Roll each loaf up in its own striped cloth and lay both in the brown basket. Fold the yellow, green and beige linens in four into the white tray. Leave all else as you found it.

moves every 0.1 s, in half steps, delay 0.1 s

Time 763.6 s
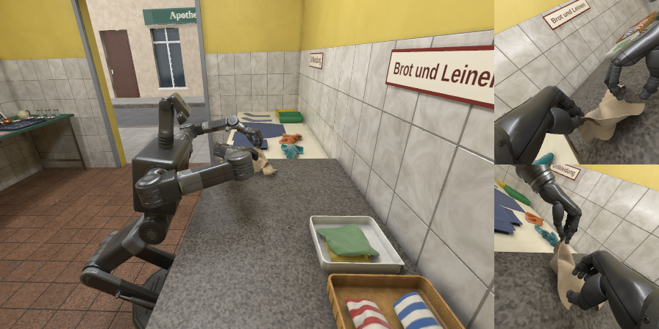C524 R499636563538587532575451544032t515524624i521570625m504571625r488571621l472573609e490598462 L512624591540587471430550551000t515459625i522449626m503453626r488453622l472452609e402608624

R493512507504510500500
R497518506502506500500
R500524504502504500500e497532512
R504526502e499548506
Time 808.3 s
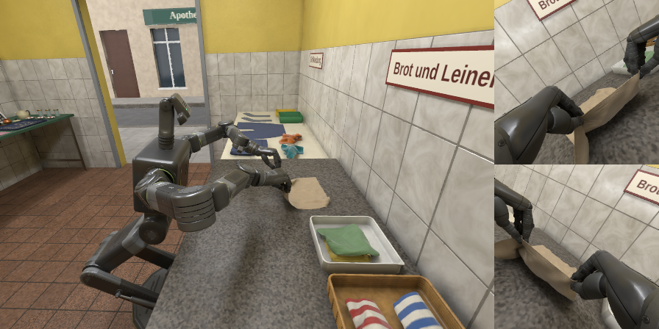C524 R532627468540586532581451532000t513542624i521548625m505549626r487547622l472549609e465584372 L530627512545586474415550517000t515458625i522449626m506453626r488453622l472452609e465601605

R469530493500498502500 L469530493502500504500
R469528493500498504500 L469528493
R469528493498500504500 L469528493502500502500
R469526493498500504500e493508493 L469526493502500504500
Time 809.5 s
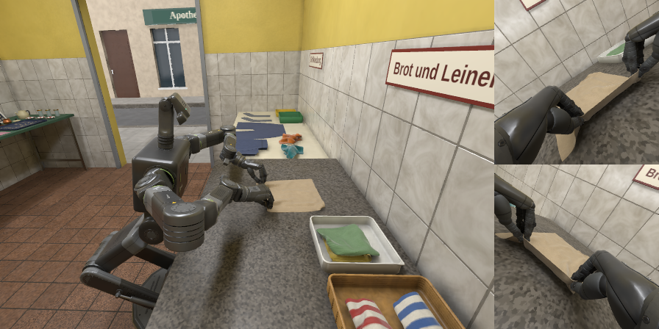C524 R515642464534589531583456534000t513542624i521549625m505549626r487547622l472549609e460592365 L513642508539589476412543519000t515458625i522449626m506452626r488453622l472452609e467608604

hold
L498498500
Lt504465481i496522490l500499500
L500498500502500500500t503475488i497514494m499505496r500496500l499496500
L502498500504500498500t501495496i498499498m499492499r500489501l499489501
L504498498504500498500t500510500i499489501m498485501r500486500l499486501
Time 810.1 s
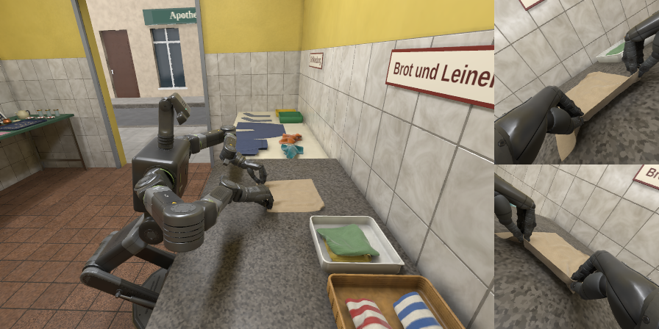C524 R515642464534589531583456534000t513542624i521549625m505549626r487547622l472549609e460592365 L514642508539589477412543519000t515457624i520446627m505451625r488449622l471447610e467607603

L504498498504500498500t500514500i501489499m499485500l501487500
L506498499506500499500t499515501i501490498m499488500r500492500l501493499
L504500496506500497500t500506500i500496499m500496499r500496500l501497499
L504500496504500498500t500501500
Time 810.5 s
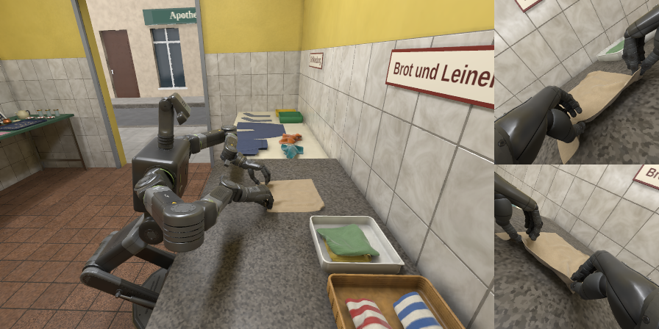C524 R515642464534589531583456534000t513542624i521549625m505549626r487547622l472549609e460592365 L515642507540590481413544521021t515471624i521435625m504435625r488437622l472435609e469607602

L502498500504500498500i500501501m500501501
Li500501500m500501500
L498498500i500501500m500501500
hold
hold
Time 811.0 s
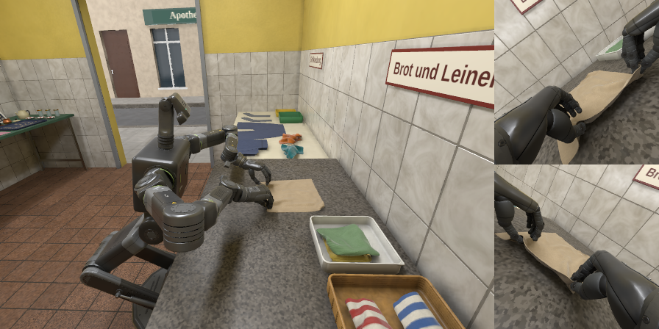C524 R515642464534589531583456534000t513542624i521549625m505549626r487547622l472549609e460592365 L516642507541590482413544522019t515470624i521437625m504437625r488436622l472435609e470606601

hold
hold
L498498502
hold
hold
L498498502
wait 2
L498500502
L498502504
L497504508
L498506516
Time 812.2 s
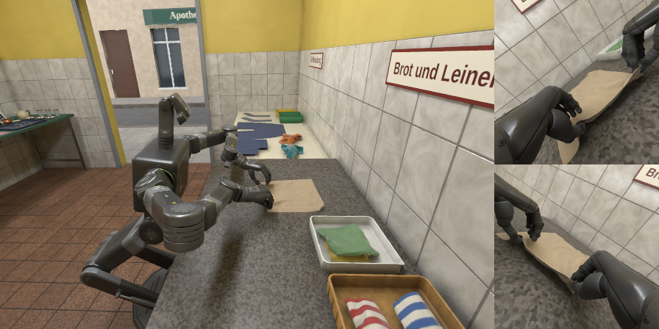C524 R515642464534589531583456534000t513542624i521549625m505549626r487547622l472549609e460592365 L516643508541590482413544522019t515470624i521437625m504437625r488436622l472435609e469607602

L498506520e482498520
L496504522e480496520
L495498524498500500500
L497498524
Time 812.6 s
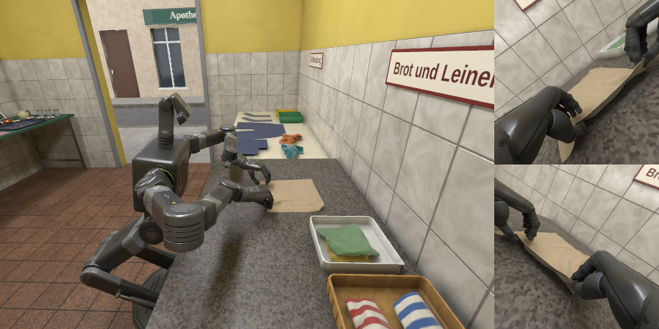C524 R515642464534589531583456534000t513542624i521549625m505549626r487547622l472549609e460592365 L515644512541590482413544522019t515470624i521437625m504437625r488436622l472435609e464607606

L498498522
L498498522
L497498524
L498498522
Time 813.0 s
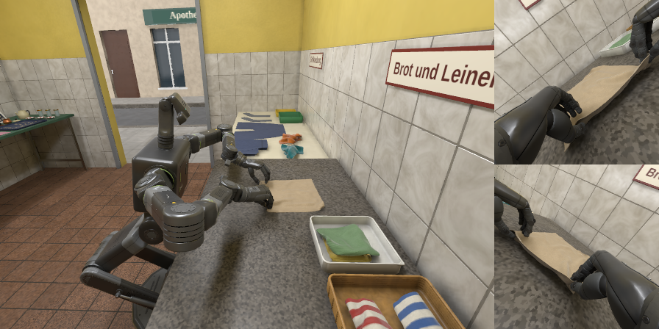C524 R515642464534589531583456534000t513542624i521549625m505549626r487547622l472549609e460592365 L515644517540590482413544522019t515470624i521437625m504437625r488436622l472435609e459607610

L498498518
L496498514
L497498512
hold
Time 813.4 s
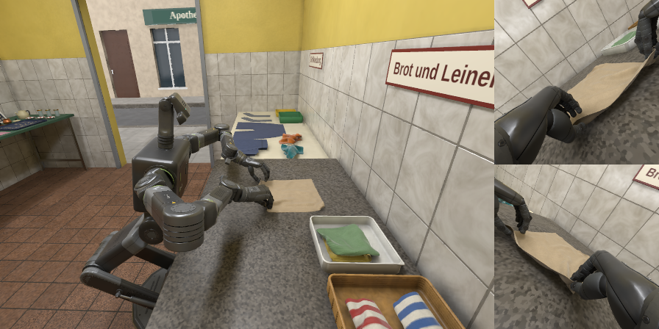C524 R515642464534589531583456534000t513542624i521549625m505549626r487547622l472549609e460592365 L515644521540590481413544522019t515470624i521437625m504437625r488436622l472435609e455607613

hold
hold
hold
L500500504t500496500i500505500m500505500r500505500l500505500
L499500508
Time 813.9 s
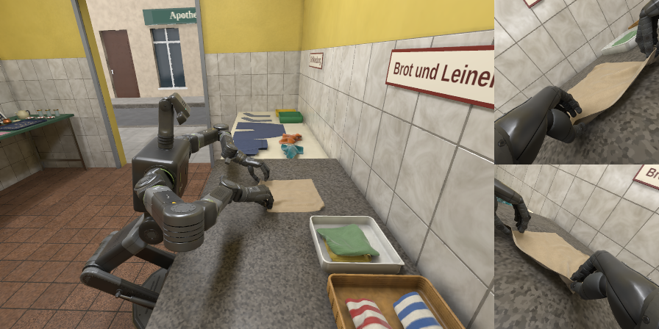C524 R515642464534589531583456534000t513542624i521549625m505549626r487547622l472549609e460592365 L515644521540590481413544522017t515470624i521438625m504438625r488437622l472436609e455607613

L499500512i500505500m500505500r500505500l500505500
L497500510t500497500i500505500m500505500r500505500l500505500
L495502506t500497500i500505500m500505500r500505500l500505500
L494502501t500497500i500505500m500505500r500505500l501505500
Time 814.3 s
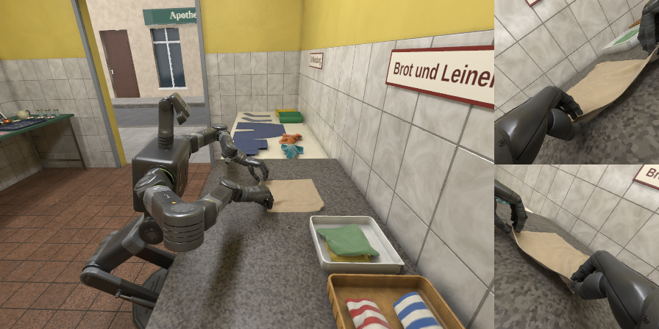C524 R515642464534589531583456534000t513542624i521549625m505549626r487547622l472549609e460592365 L515645523540590481413544522006t515465624i521444626m504444625r488444622l472443609e453608614

L494500501t500497500i500506500m500505500r500505500l501505500
L494500501t499496501i500505500m500505500r500505500l500505500
L494500499i500506499m500505500r500505500l500505500
L494500499t500495500m500505500r500504500l500504500
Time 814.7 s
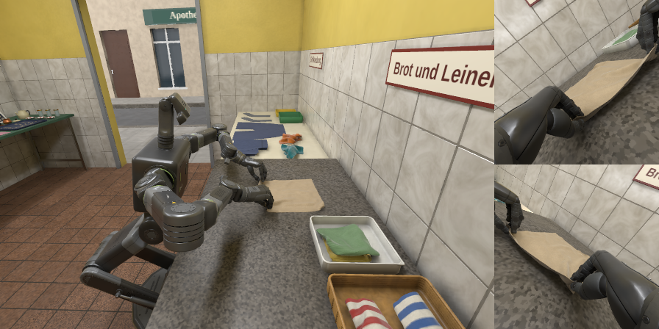C524 R515642464534589531583456534000t513542624i521549625m505549626r487547622l472549609e460592365 L514645523540590481413544522000t515463625i521449626m504450626r487450622l472449609e452608614

Lt500492499
Lt501489497i499505498m500502498
Lt503476491i498512495m501506496
Lt505464483i497519491m501510494
Lt506460480i498521490m501511494
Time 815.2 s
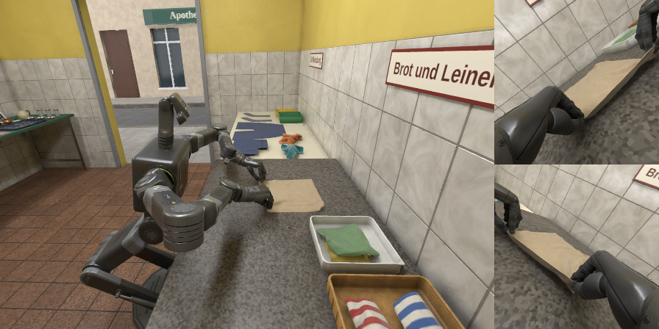C524 R515642464534589531583456534000t513542624i521549625m505549626r487547622l472549609e460592365 L514645523540590481413544522000t514462626i520450625m504451626r487453622l472451609e452608615

Lt506461480
hold
hold
R506488501 L504486498m501511494
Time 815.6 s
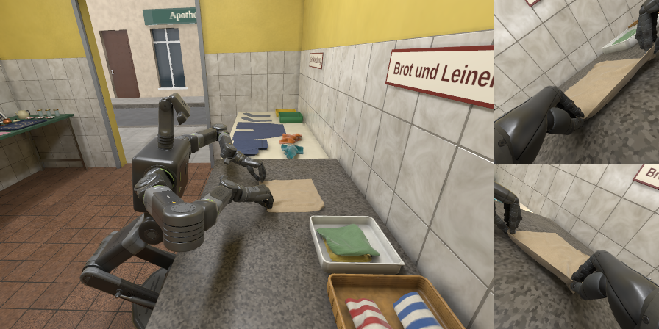C524 R515642464534589531583456534000t513542624i521549625m505549626r487547622l472549609e460592365 L514645523540590481413544522000t514461625i521450626m504452626r487453622l472451609e452608615

R516478500500502500500 L514472500498498500500
R524468501500502498500 L524456501498496498500e508474497
R530462501500502498500 L528450499498496498500e513470491
R534456500500504496500 L532444500496496498500e511474493
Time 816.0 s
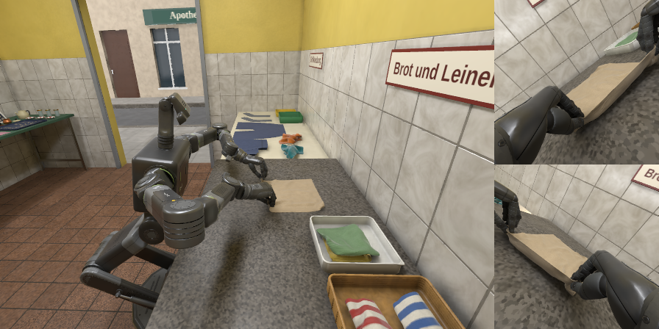C524 R519637464535589531583456533000t513542624i521549625m505549626r487547622l472549609e460588367 L517639523541589481413545520000t515461625i521450626m506452626r487453622l472451609e454604613

R534456500500504496500 L532444500496498498500e509478493
R534454500502504496500 L532446500496498496500e509478491
R536452500502502496500 L534446500
R536452498502502496500 L536446498498498496500
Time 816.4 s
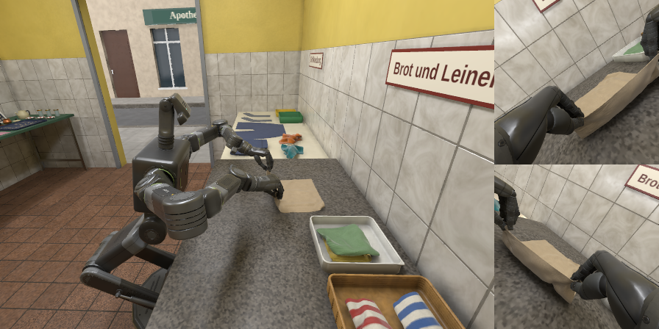C524 R527628464538587530583453530000t513542624i521549625m505549626r487547622l472549609e461583369 L525628523543588480413547517000t515461625i521450626m506452626r487453622l472451609e456599612

R538450500500500496500 L536448498499498494500
R538450500500500496500 L538450500499500494500
R538448500502502496500 L538450500498500496500
R536448498503502494500e502474514 L538448500498500496500
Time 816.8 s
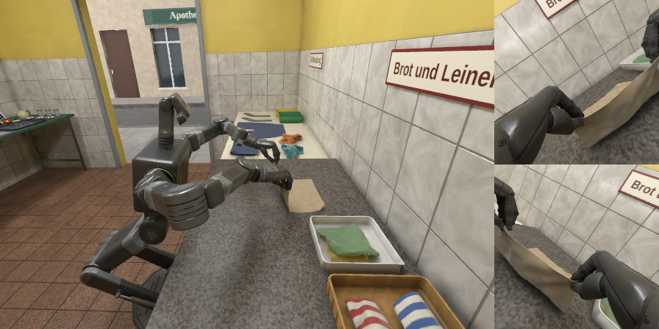C524 R536618464540586531582451529000t513542624i521549625m505549626r487547622l472549609e462579371 L534617523546586479415549516000t515461625i521450626m506452626r487453622l472451609e459595609

R536448498 L538450500499500494500e511478487
R538448498500500496500 L538450500499498494500
R538448498503500494500 L536450500498498496500
R538448498 L538450498498500496500
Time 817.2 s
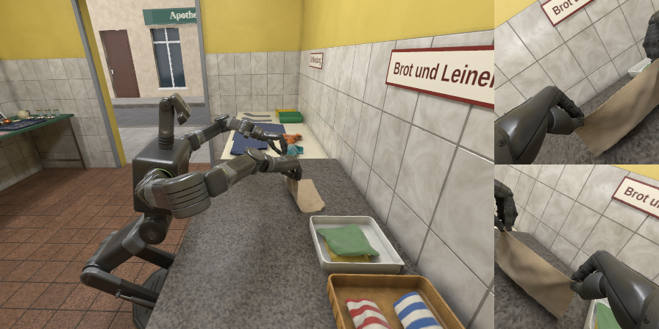C524 R545607464543585532581449529000t513542624i521548625m505549626r487547622l472549609e463573374 L542607523549585479416552515000t515461625i521450626m506452626r487453622l472451609e462591606

R538448498502502496500 L538448498499500494500
R538448500501502494500 L538448500
R536450500 L536450500498498496500
R536448498502500496500 L536450500499500494500
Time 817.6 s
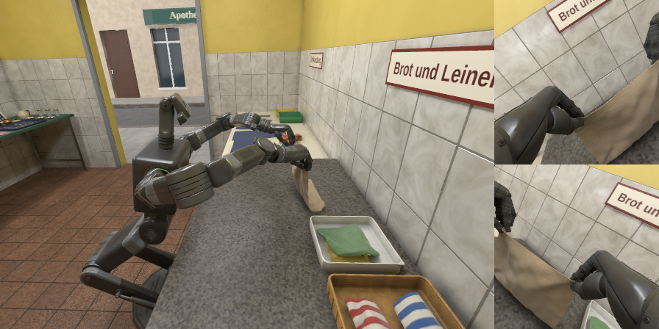C524 R553596464546583533579446527000t513542624i521548625m505549626r487547622l472549609e464568379 L551597523551583478417554515000t515461625i521450626m506452626r487453622l472451609e465587602

R536450498503502494500e509478525 L536450498499500494500e515478477
R538450498503502494500 L538450500
R538448498 L538448498498498496500
R538450498502500496500 L538450500499498494500
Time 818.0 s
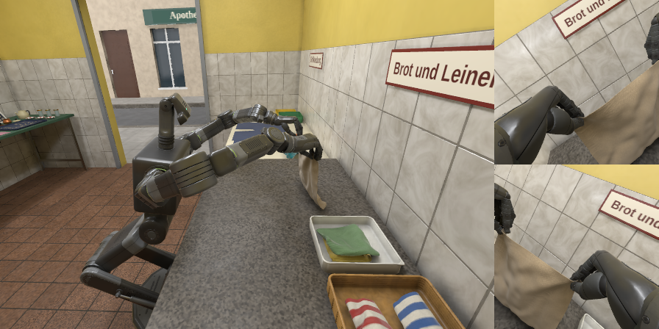C524 R562586464548581534578443526000t513542624i521548625m505549626r487547622l472549609e466564384 L560586523554582478419557514000t515461625i521450626m506452626r487453622l472451609e469583597

R538450500503500494500 L538450500499500494500
R534456498501502494500 L534454500499500494500
R528460497500502496500 L530458499
R522466498 L522468498
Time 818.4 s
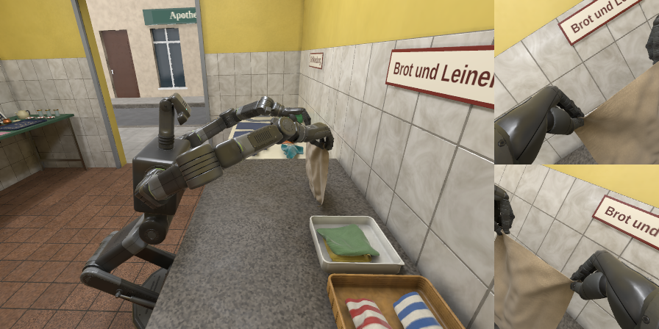C524 R570576463550579534576440525000t513542624i521548625m505549626r487547622l472549609e469563389 L568577523557579477421560513000t515461625i521450626m506452626r487453622l472451609e472580592

R516476500500500498500 L514476500500500496500
R506486501 L506486499
R500494500
hold
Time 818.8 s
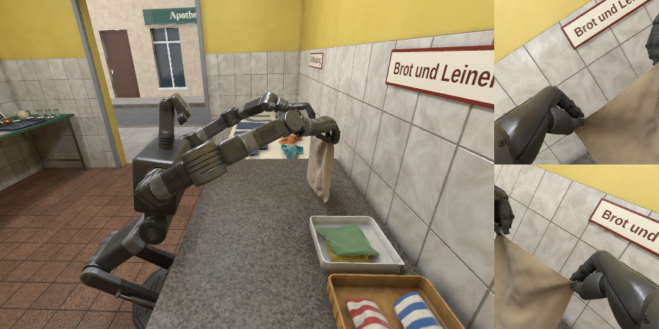C524 R574573463551579535576440525000t513542624i521548625m505549626r487547622l472549609e471563391 L572573522558579478422561513000t515461625i521450626m506452626r487453622l472451609e473579590

hold
L498498502
hold
hold
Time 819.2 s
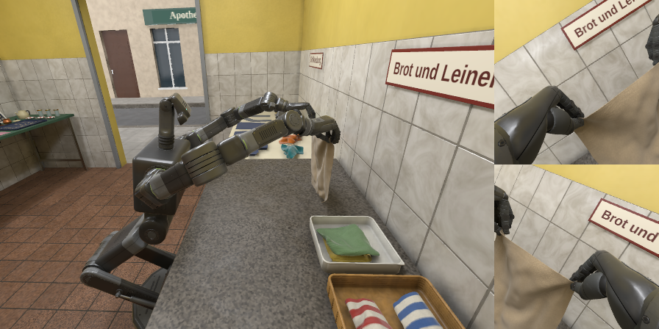C524 R574572463551579535576440525000t513542624i521548625m505549626r487547622l472549609e471563391 L572572523558578478422561513000t515461625i521450626m506452626r487453622l472451609e473579590

hold
hold
hold
hold
